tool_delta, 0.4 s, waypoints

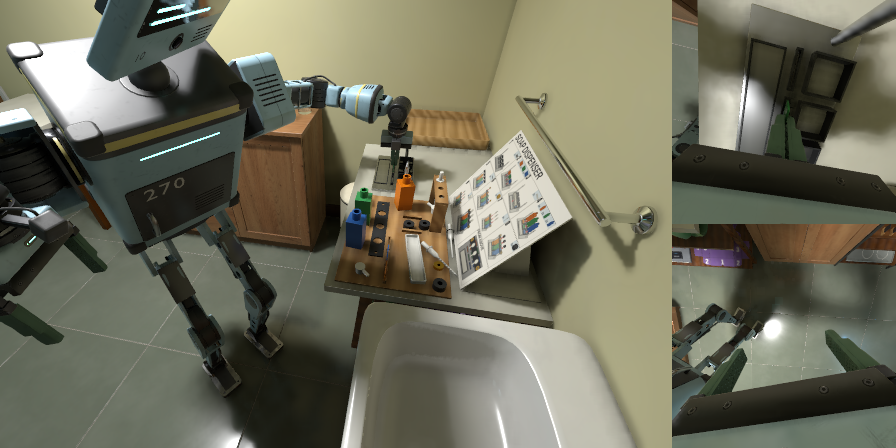R -374 360 275, 16 99 2, 8 1 -100, 110. L 217 599 1085, 3 100 9, 98 -1 -20, 2. Base. Camera 657, -1 64 77, 100 1 0

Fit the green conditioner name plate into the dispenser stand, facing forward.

R500500500 L497500505501497500498 B500500500
